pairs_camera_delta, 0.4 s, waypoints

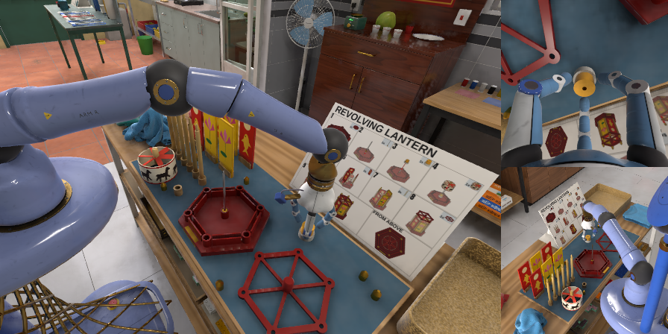R 153 154 696, -3 79 62, 34 -57 75, 46, tips 0 -31 146, 27 16 146, -27 16 146. Base. Camera 1396, 4 -79 -62

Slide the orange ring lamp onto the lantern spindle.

position x=+0 y=+6 z=+5 rotation rx=+0.2 ry=-0.2 rz=+0.2 grip=-14 thumb thumb_x=+0 thumb_y=+8 thumb_z=+0 index index_x=-6 index_y=-4 index_z=+0 middle middle_x=+7 middle_y=-3 middle_z=+0 | base forward=+0 left=+1 turn_left=+0.0
